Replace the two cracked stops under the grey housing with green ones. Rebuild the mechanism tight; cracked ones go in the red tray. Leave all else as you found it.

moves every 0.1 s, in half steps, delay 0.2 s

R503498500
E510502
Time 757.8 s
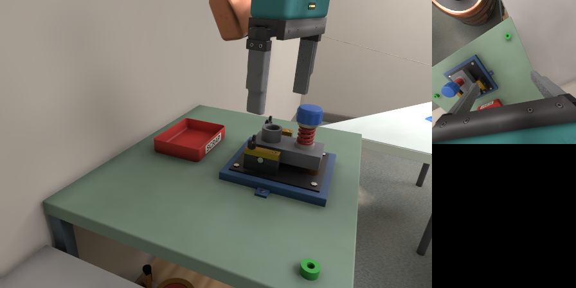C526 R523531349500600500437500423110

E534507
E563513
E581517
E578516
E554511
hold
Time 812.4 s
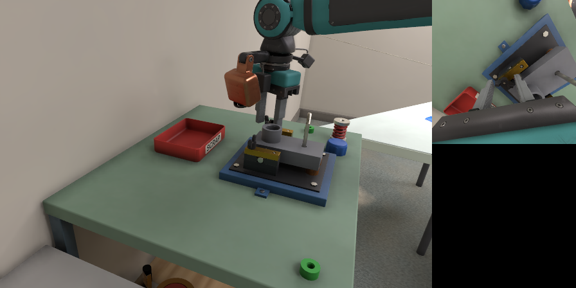C526 R533567417501600500552499415044

R502498499500644500500
R502498500500644500500
R502498498500644500500
R502496499501642502500
R502498499501642502500
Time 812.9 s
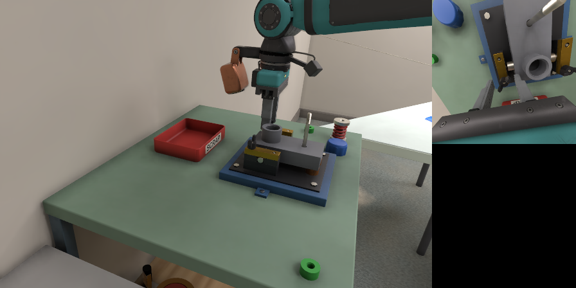C526 R533567417500600500443500418044

R501496499500644500500
R501498498500644500500
R501498498500644500500
R500498498500644500500
R502498498500644500500
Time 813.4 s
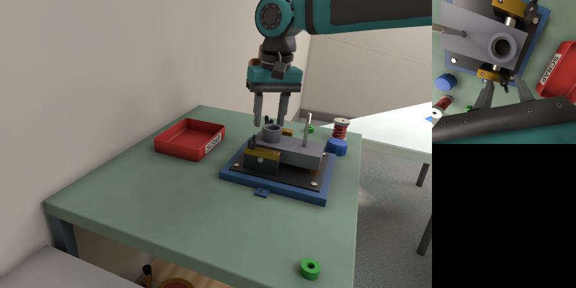C526 R533567417500600500400500508044

R502498499499644498500
R502498499499644498500
R500496500500644500500
R500498500500644500500
R501496498500642500500
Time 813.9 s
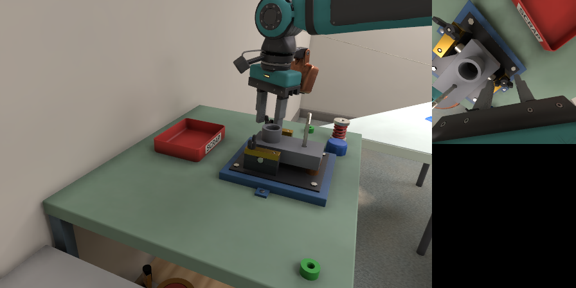C526 R534567417500600500448500585044

R502498499500642500500
R502498498500610500500
R502498500500566500500
hold
R502498499500504500463
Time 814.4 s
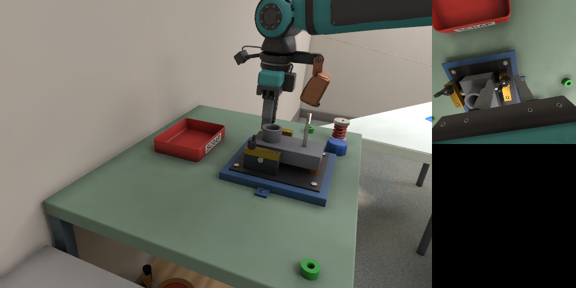C526 R533567417500600500540500592044

hold
hold
R502496499500500500500
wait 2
R502496499500454500500
R502496499500406500500
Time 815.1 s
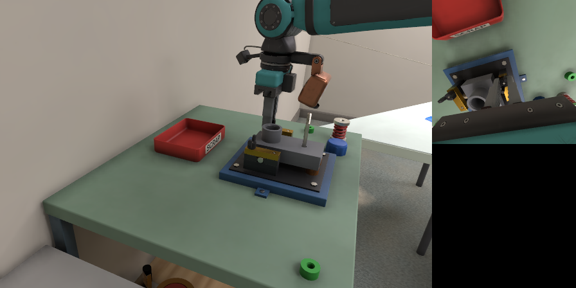C526 R533567417500600500545500589015

R502496499500368500500
R502496499500358500500
R502496500500358500500
R502496500500356500500
R501496498500356500500
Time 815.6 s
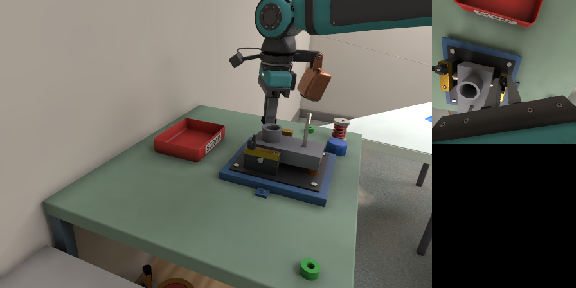C526 R533567417500600500475500597015

R501496498500356500500
R501496499500356500500
R502496499500356500500
R502496499500356500500
R502496500500356500500
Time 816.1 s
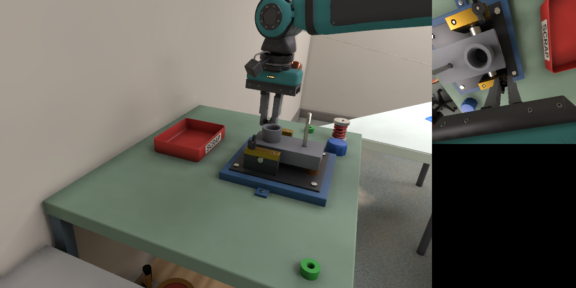C526 R533567417500600500407500537015

R502496500500356500500
R500496500500356500500
R500496500500356500500
R500496500500356500500
R500496500500356500500
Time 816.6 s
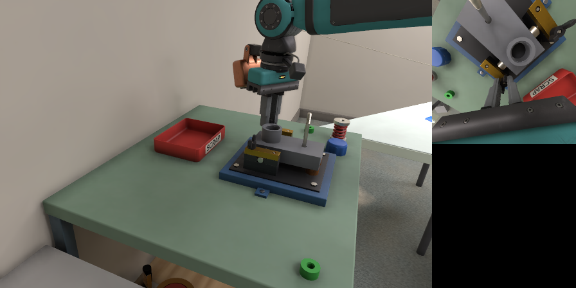C526 R534567417500600500422500438015

R500496500500356500500
R500496500500356500500
R500496500500356500500
R500496500500356500500
R500496500500356500500
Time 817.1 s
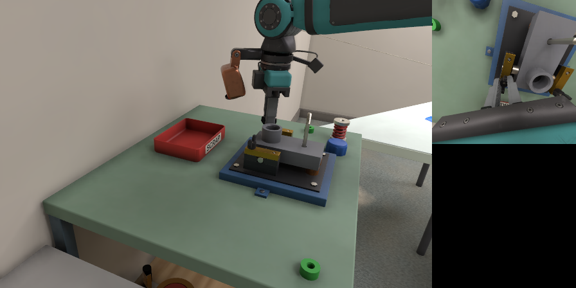C526 R534566417500600500515500401015

R501496498500356500500
R501496499500356500500
R502496499500356500500
R502496499500356500500
R500496500500356500500
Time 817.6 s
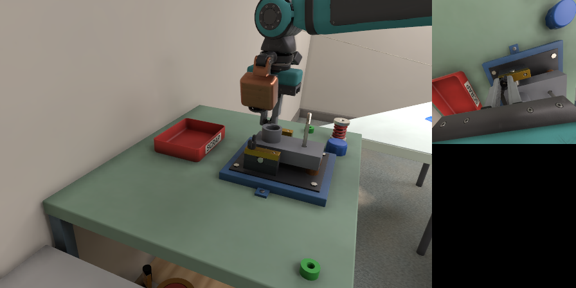C526 R534566417500600500593500463015

R500496500500364500500
R501496498500404500500
R501496498500448500500
hold
hold
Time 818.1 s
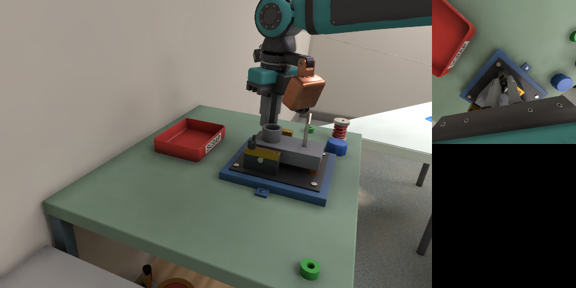C526 R533566417500600500582500557015

hold
R501496498500500500529
hold
hold
hold
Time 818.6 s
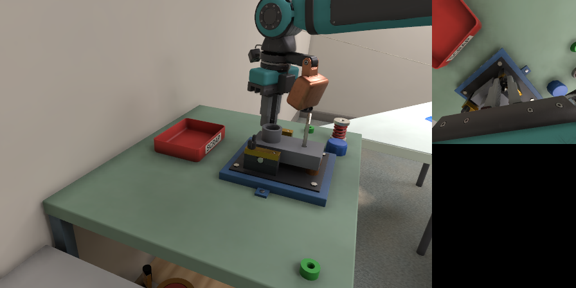C526 R533566417500600500578500563022

R503498500500508500500
R503498500500546500500
R501498498500592500500
R501498498500628500500
R501498498500640500500
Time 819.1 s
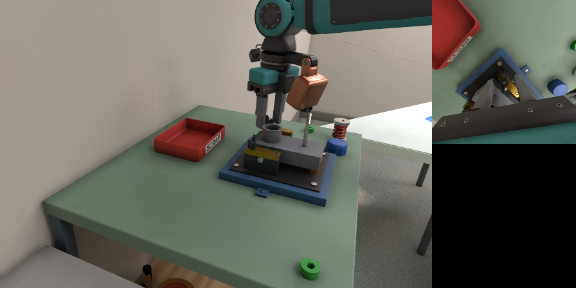C526 R534566417500600500581500558044

R502498501500644500500
R502498500500644500500
R502496500500644500500
R501496497501644502500
R502496499501644502500
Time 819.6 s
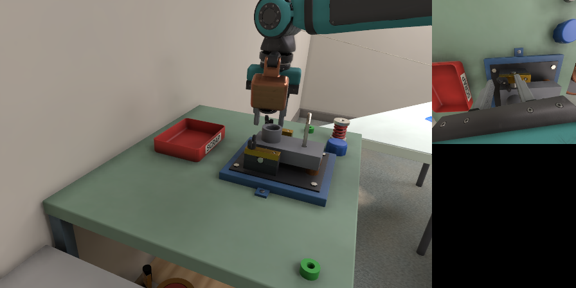C526 R533566417501600500594499465044

R501498499501644501500
R501498498500644500500
R501498498500644500500
R502498498500642500500
R502498500500642500500
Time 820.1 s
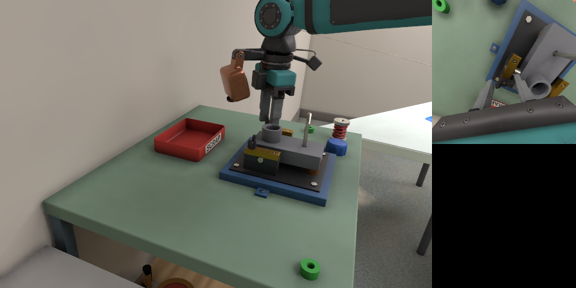C526 R533566417500600500517500401044

R502498500500644500500
R502496499500644500500
R502496499500644500500
R501496498501644498500
R501498498501644498500
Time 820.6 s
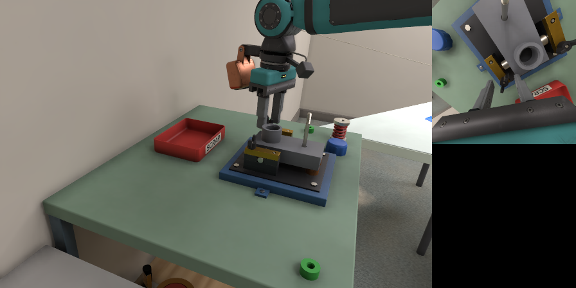C526 R533566417500600499417500444044

R501498498502644499500
R500498498502644500500
R502498498500644500500
R502498499500644500500
R502498499500642500500
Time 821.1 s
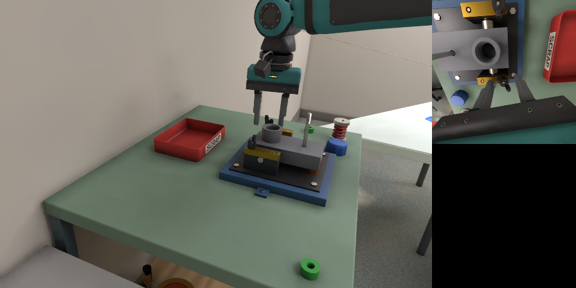C526 R533566417500600500406500535044

R501498499500642500500
R501496498500644500500
R502498501500644500500
R502498500500636500500
R502498500500596500500
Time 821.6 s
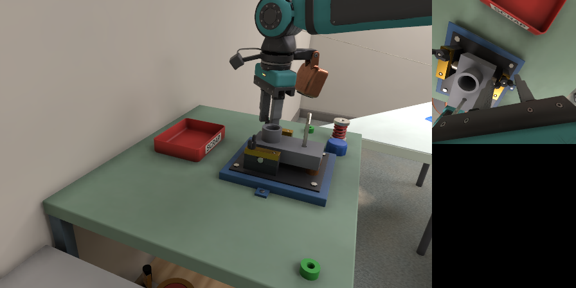C526 R533566417500600500493500600044

R501496498500552500500
hold
R501498497500504500463
R502498499
hold
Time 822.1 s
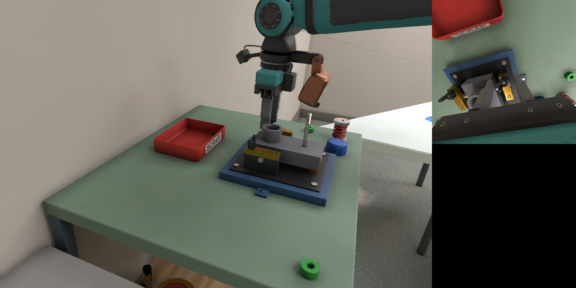C526 R533566417500600500545500589044

hold
hold
hold
R500498500500452500493
R500498500500406500500
R500498500500368500500
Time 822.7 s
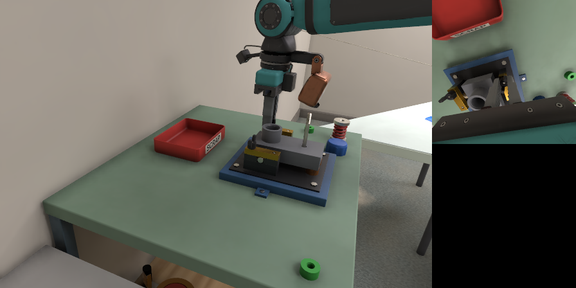C526 R534566417500600500545500589015

R500498500500358500500
R500498500500356500500
R500498500500354500500
R501498498500354500500
R501496498500354500500
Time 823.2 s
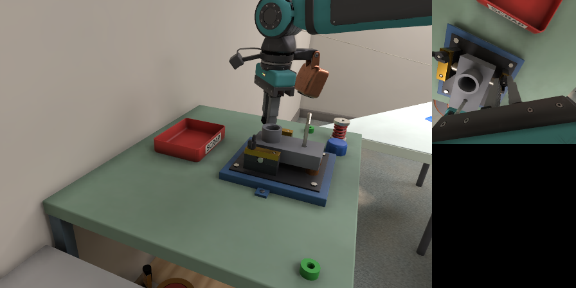C526 R534566417500600500456500590015

R501496499500356500500
R502496499500356500500
R502496499500356500500
R502498500500356500500
R500498500500356500500
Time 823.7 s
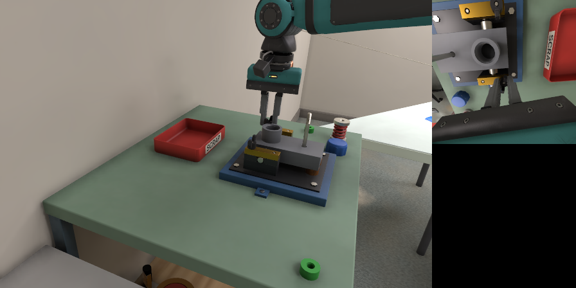C526 R533566417500600500401500517015

R501496498500356500500
R501496498500356500500
R501496498500356500500
R502496499500356500500
R502498499500356500500
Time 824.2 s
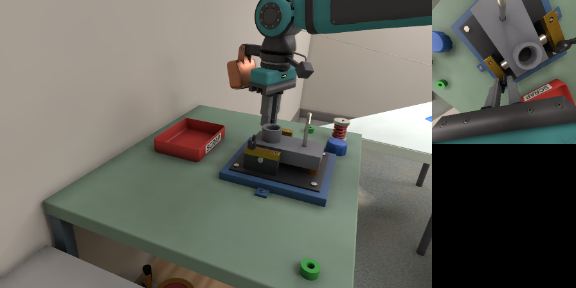C526 R533566417500600500445500417015

R502498499500356500500
R502496500500356500500
R500496500500356500500
R500496500500356500500
R501496498500356500500
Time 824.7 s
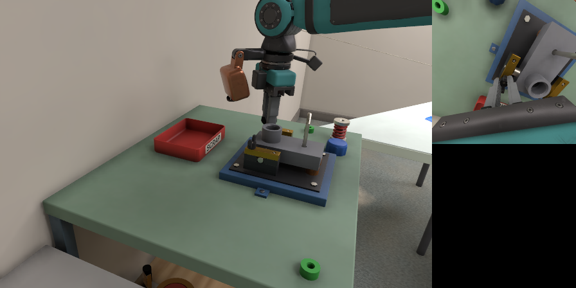C526 R533566417500600500535500406015

R501496499500356500500
R502496499500356500500
R502496499500356500500
R502496500500356500500
R500496500500364500500
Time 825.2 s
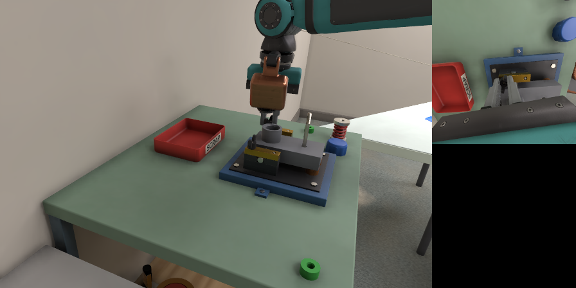C526 R534566417500600500600500494015

R500496500500404500500
R500498500500448500500
hold
hold
hold
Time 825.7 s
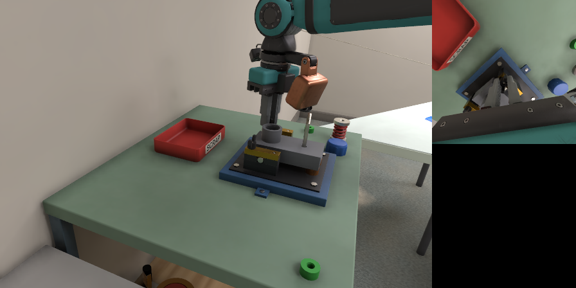C526 R534566417500600500578500563015

R501498498500500500500
hold
hold
hold
R501498498500500500529
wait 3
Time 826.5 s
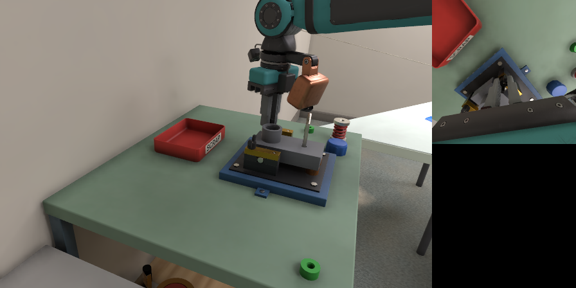C526 R533566417500600500577500564035

R503496500500504500500
R503496500500536500500
R500496500500578500500
R500498500500614500500
R501498498500634500500
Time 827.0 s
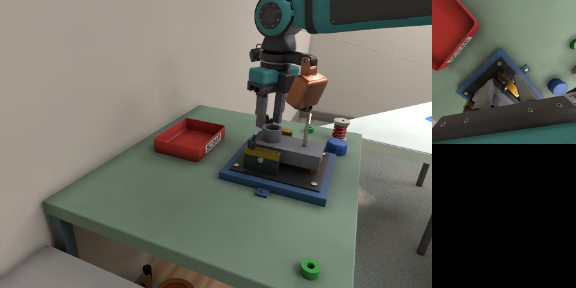C526 R534566417500600500587500550044

R503498499500640500500
R502496498500644500500
R502496500500644502500
R502498499501644502500
R502498499501644502500
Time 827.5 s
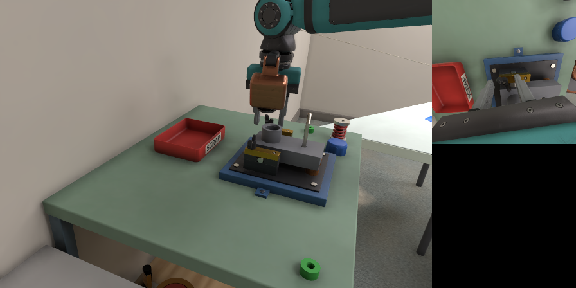C526 R533566417501600500589499454044

R502498499500644500500
R501498498500644500500
R501498498500642500500
R502496499500642500500
R502496498500644500500
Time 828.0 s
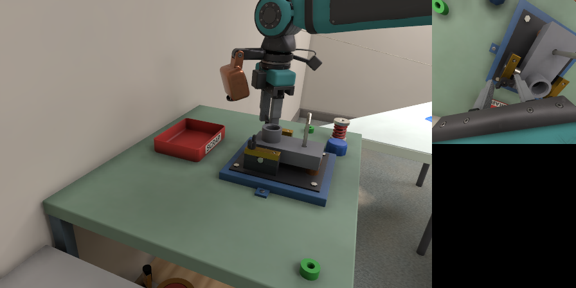C526 R533566417500600500504500400044

R502496498500644500500
R501498497502644499500
R502498499502644499500
R501498499501644499500
R500498500500644500500
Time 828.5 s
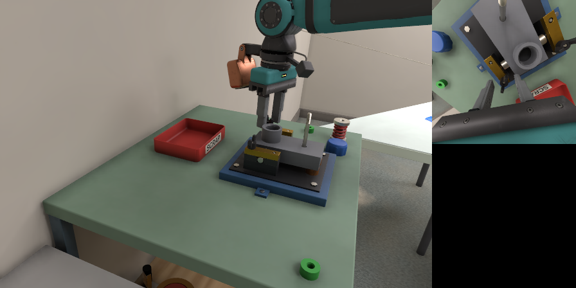C526 R534566417500600500422500437044

R501498498500644500500
R500498500500644500500
R502498498500644500500
R502496499500642500500
R502498499500642500500
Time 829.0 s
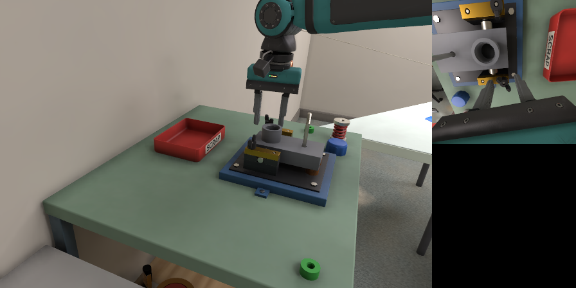C526 R533566417500600500407500537044

R502496499500644500500
R501498498500644500500
R501498498500644500500
R502498499500642500500
R502498500500614500500
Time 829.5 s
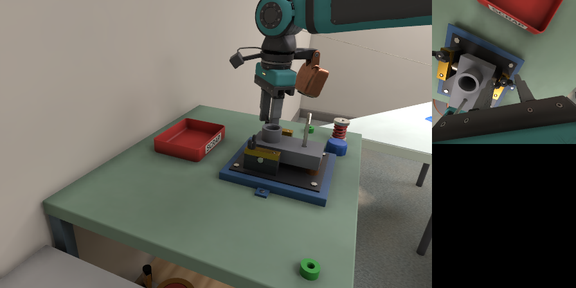C526 R533566417500600500495500600044

R502498500500570500500
hold
R502498499500506500463
hold
hold
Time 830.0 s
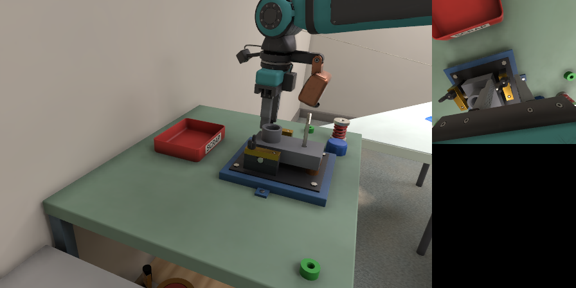C526 R533566417500600501545500589044

hold
R502496499500500500500
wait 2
R502496499500454500500
R502496499500406500500
R502496499500368500500
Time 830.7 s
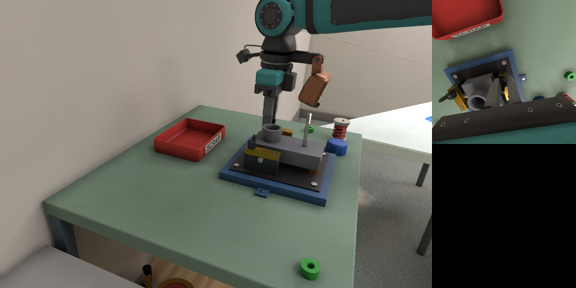C526 R533566417500600500545500589015

R502496499500358500500
R502496500500358500500
R500496500500356500500
R500496500500356500500
R501496498500356500500
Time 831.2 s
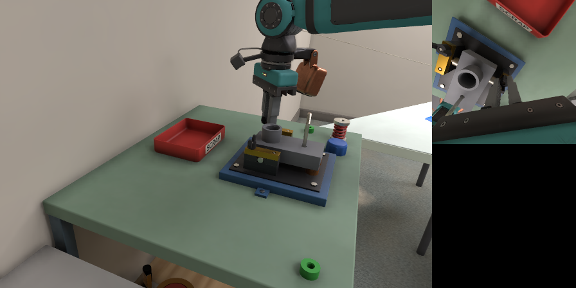C526 R533566417500600500446500584015

R501496499500356500500
R502496499500356500500
R502496499500356500500
R502496500500356500500
R502496500500356500500
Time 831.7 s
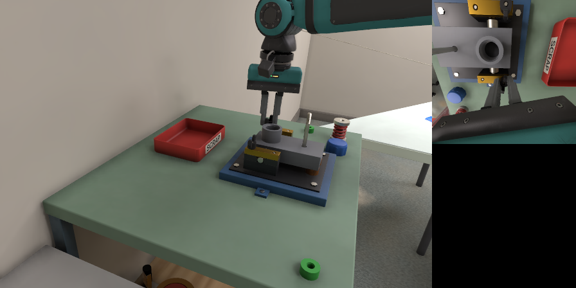C526 R533566417500600500400500506015

R500496500500356500500
R500496500502356501500
R501496498502356501500
R502496499500356500500
R502496499500356500500
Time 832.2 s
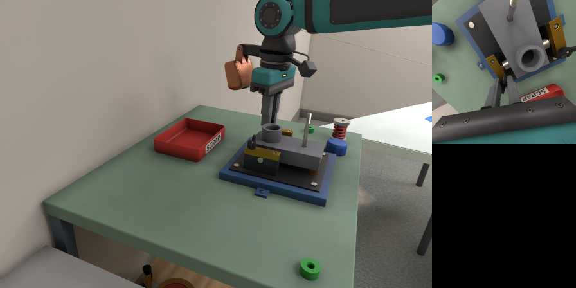C526 R534566417500600500445500417015

R502496499500356500500
R502496500500356502500
R500496500500356500500
R500496500500356500500
R500496500500356500500
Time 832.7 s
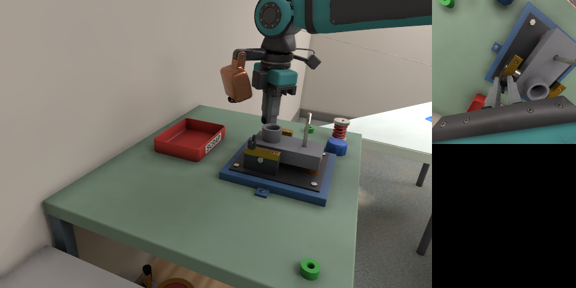C526 R534566417500600500554500416015

R501496499499356501500
R502496499500356500500
R502496499500356500500
R502496500500356500500
R500496500500364500500
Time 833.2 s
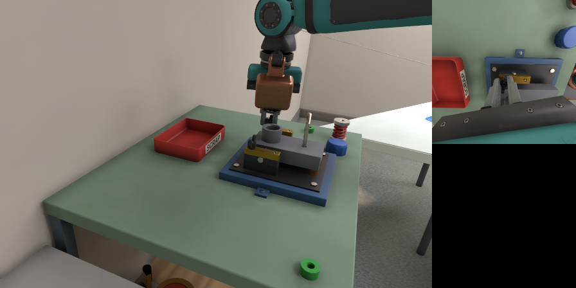C526 R534566417500600500600500504015

R500496500500404500500
R500496500500448500500
hold
hold
hold
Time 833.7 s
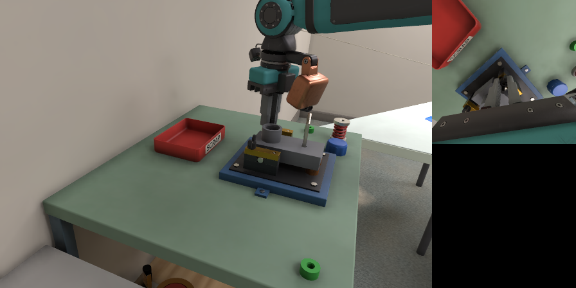C526 R533566417500600500578500563015

R501498498500500500500
hold
hold
hold
R501498498500500500529
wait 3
R503496500500504500500
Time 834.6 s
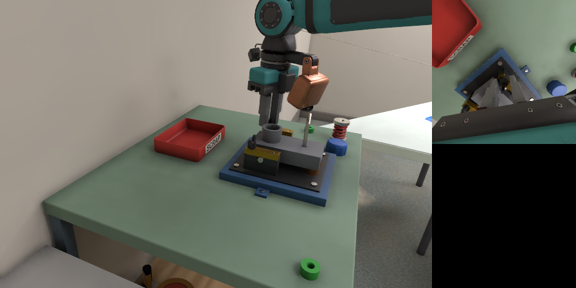C526 R533566417500600500577500564044

R503496500500536500500
R503496500500578500500
R501496498500614500500
R501498498500630500500
R501498498500634500500
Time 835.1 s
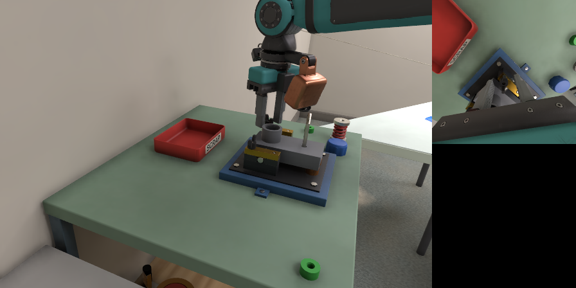C526 R534566417500600500591500542044

R500498500500634500500
R502498500500634500500
R502496500500634500500
R502496499501634502500
R502496499501632502500
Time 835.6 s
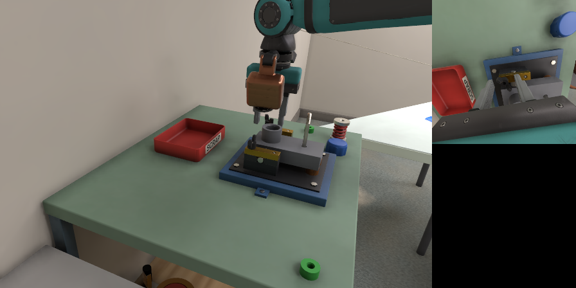C526 R533566417501600500591499458044

R501498499501632501500
R501498498500632500500
R501498498500634500500
R502498498500632500500
R502498498500598500500
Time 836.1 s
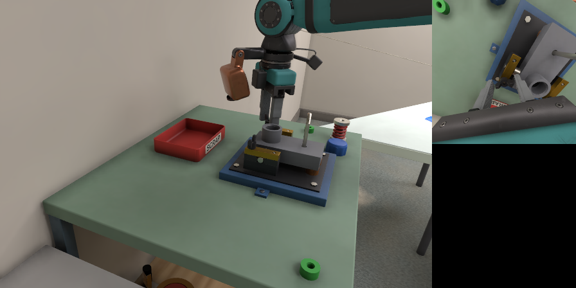C526 R533566417500600500517500401044

R502498500500556500500
hold
R502498499500504500463
hold
hold
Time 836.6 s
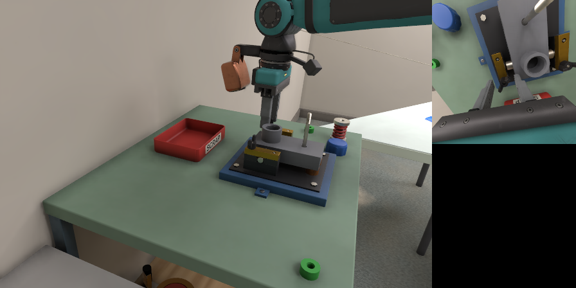C526 R533566417500600499455500411044

R502496499
hold
hold
R502496499501454502493
R502496499501408502500
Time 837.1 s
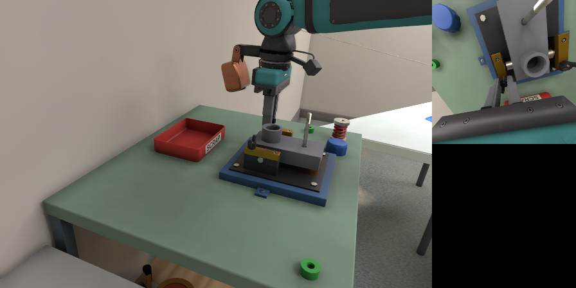C526 R533566417500600499455500411015

R502494499500370500500
R502494499500362500500
R502494500500360500500
R502492500500360502500
R500492500500358500500
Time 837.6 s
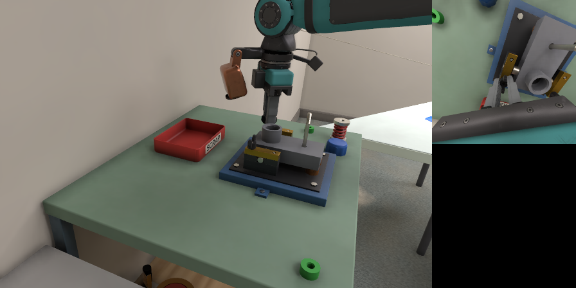C526 R533566417500600500524500403015

R501492498500358500500
R501490499500358500500
R502490499500358500500
R502490499500358500500
R502490500500366500500
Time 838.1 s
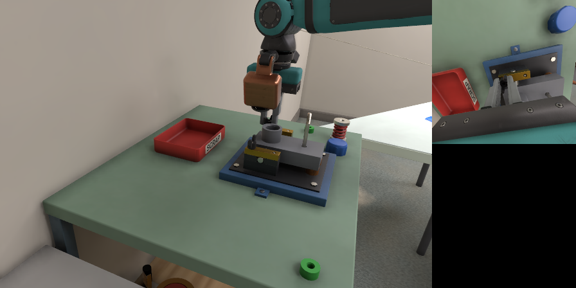C526 R534566417501600500598500480015

R502490500500404500500
hold
R500498500500484500500
hold
hold
